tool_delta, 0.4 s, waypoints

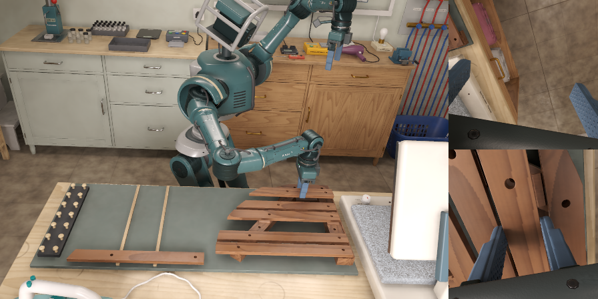R 321 871 1085, 0 100 0, -1 0 100, 38. L 430 501 1388, 0 100 0, 48 0 88, 110. Base. Camera 952, 3 55 84, 100 -5 0

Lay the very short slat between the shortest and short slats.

R500501514500500500498 L500500500500501500500 B500500500
